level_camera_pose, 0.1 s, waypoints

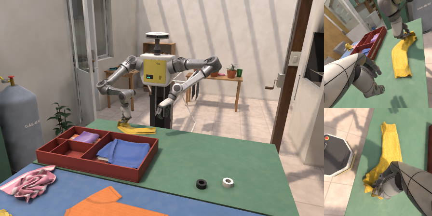R -305 738 1722, -50 76 42, 59 65 -48, 0, tips 17 41 135, 26 52 135, 9 55 137, -11 52 131. L 20 642 1587, 0 100 0, 88 0 47, 31, tips 15 -27 134, 25 -74 135, 6 -75 135, -11 -75 131. Base. Camera 1595, 1 34 94, 100 -2 0
R424685680450576542559565452000t500500500i500500500m500500500r500500500 L505661647500600500588500547031t500500500i500500500m500500500r500500500 B500500500

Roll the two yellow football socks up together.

R426686679444569546554573457000t505537482i494482491m496486493 L505661647500600501588500547031t500499500i500501500m500501500r500501500 B499501500
